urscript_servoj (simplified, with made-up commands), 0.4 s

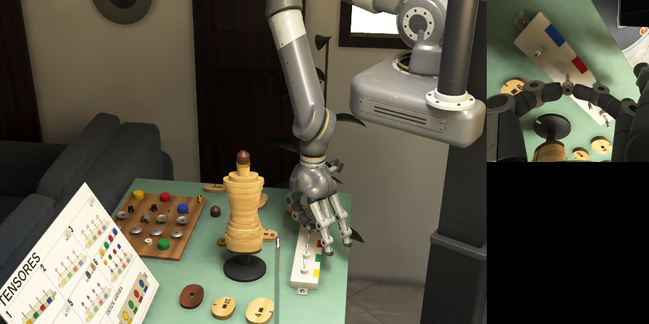R joints 3 73 23 139 -153 43 -25, 265 119 69, 0 0 -100, -97 24 0, 12, tips 0 -19 158, 30 100 174, 0 17 160, -30 100 174. Torso joints 972. Base. Camera -520 1336 981, 56 -69 -45, -78 -63 -1
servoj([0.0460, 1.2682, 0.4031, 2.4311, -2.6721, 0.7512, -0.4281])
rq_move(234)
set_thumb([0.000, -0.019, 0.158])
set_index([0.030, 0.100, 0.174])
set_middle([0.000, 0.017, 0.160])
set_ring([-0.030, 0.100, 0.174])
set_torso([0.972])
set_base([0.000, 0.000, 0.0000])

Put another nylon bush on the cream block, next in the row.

servoj([0.0316, 1.2827, 0.4004, 2.4098, -2.6560, 0.7457, -0.4329])
rq_move(255)
set_thumb([0.000, -0.017, 0.156])
set_middle([0.000, 0.012, 0.158])
set_base([0.000, 0.000, 0.0001])
